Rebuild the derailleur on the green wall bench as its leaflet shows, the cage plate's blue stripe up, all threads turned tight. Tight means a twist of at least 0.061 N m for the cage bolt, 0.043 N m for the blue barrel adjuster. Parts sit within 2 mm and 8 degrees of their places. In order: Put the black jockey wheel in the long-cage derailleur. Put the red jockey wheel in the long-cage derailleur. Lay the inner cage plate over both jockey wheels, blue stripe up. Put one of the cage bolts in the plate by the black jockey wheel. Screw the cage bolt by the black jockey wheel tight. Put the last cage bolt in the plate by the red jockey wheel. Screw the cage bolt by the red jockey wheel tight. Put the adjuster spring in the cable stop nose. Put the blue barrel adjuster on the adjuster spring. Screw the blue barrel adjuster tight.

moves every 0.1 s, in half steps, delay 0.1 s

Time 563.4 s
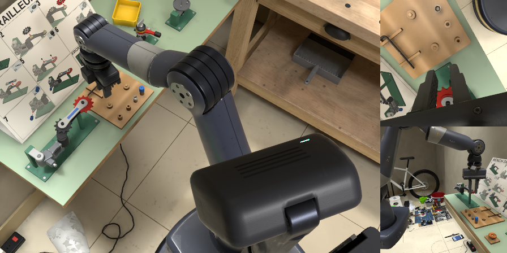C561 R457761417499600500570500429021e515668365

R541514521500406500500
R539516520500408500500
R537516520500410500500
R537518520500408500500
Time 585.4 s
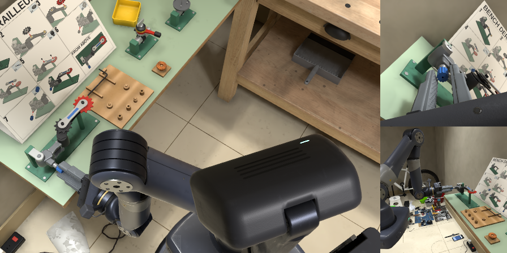C561 R433772364416500554513403520021e481688333

R502498501596500438500
R502498501596500438500
R502500501597502436500
R503498499597502436500
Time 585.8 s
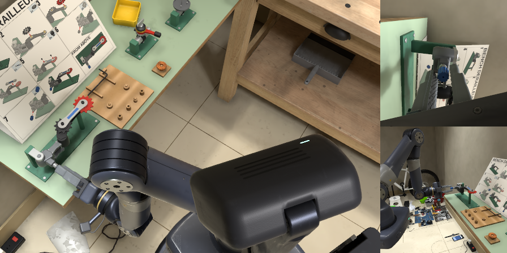C561 R433772364416500554468420449021e481688333

R503498499596500438500
R502498501600500435500
R502500501597500436500
R502500501594500437500
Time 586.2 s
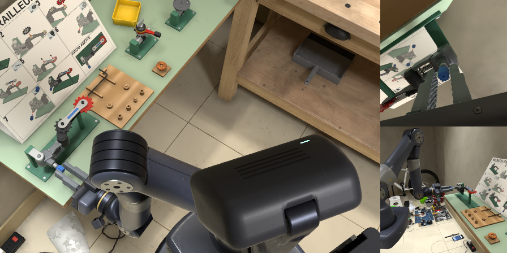C561 R433772364416500554447485417021e481688333

R502498501596500438500
R503498499597500436500
R503500499597500436500
R502498501596500438500
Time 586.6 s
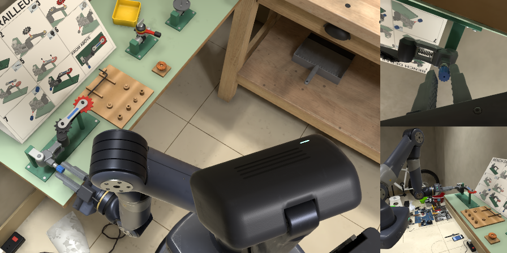C561 R433772364416500554460567438021e481688333

R502498501597500436500
R502498501597502436500
R503500499599500437500
R501500498600500435500
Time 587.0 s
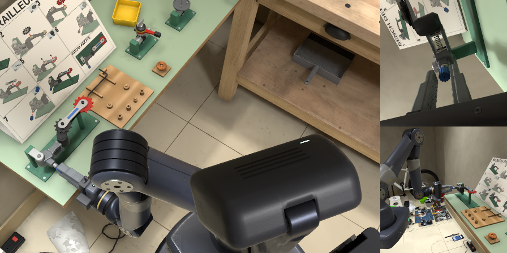C561 R434772364416500554502600503021e481688333

R502498501597502436500
R502498501597500436500
R502498501590500441500
R502498501555500464500
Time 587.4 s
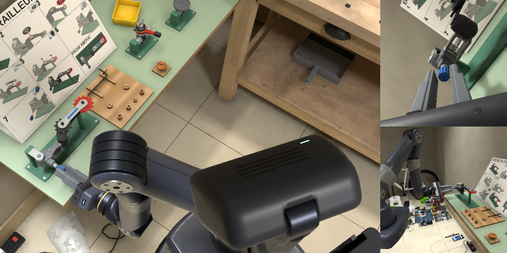C561 R433772364416500554543559568021e481688333

hold
R502500501504500497500
hold
hold
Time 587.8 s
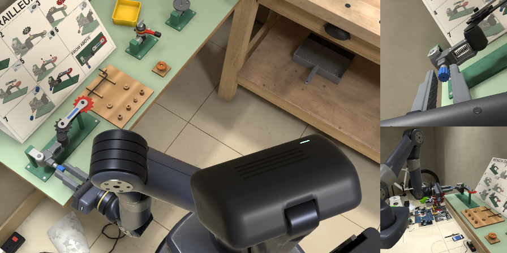C561 R433772364416500554551533580021e481688333

R503498499499500502489
hold
hold
hold
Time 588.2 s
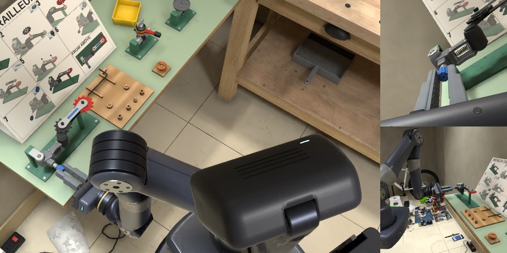C561 R434772364416499554551533580014e480688333

R502498501493500505500
R502498501458500528495
R502498501421500551500
R502498501407500562500
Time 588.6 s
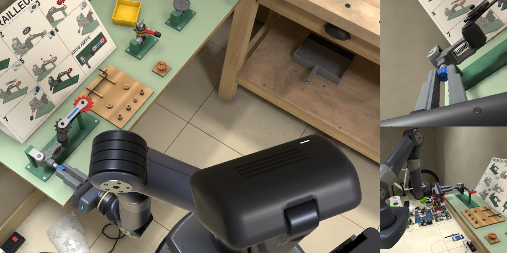C561 R434772364416499554547548574014e481688333

R502498501406500563500
R502498501402500566500
R502498501403498564500
R500498500403498564500
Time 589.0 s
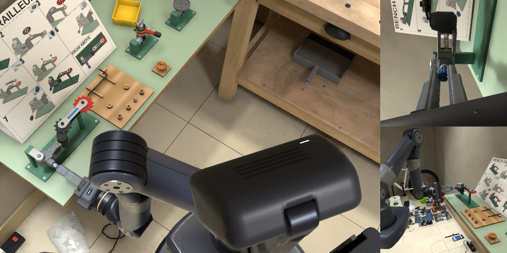C561 R434772364416500554511598517014e481688333

R500498500403500564500
R502498501406500563500
R502498501402498566500
R502496501405500565500
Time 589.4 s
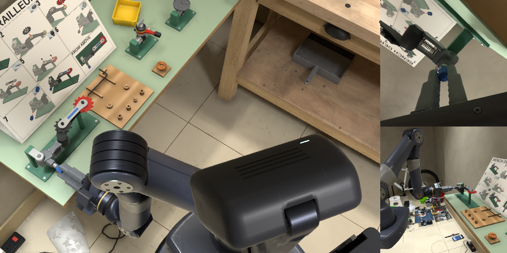C561 R434772364416500554461570440014e481688333

R502496501405500565500
R502496501403500564500
R502496501403500564500
R502496501405500565500
